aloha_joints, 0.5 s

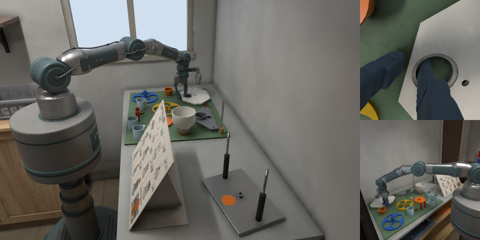R joints -37 80 35 -2 63 129, 655 456 24, 4 0 -100, 100 -3 4, 25. Torso joints 243. Base. Camera 412 -1104 733, 12 86 -49, 99 -14 -1
[-0.639, 1.400, 0.611, -0.028, 1.098, 2.249, 0.27, 0.243, 0.000, 0.000, 0.000]

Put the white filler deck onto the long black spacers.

[-0.639, 1.402, 0.612, -0.028, 1.096, 2.249, 0.00, 0.243, 0.000, 0.000, 0.000]
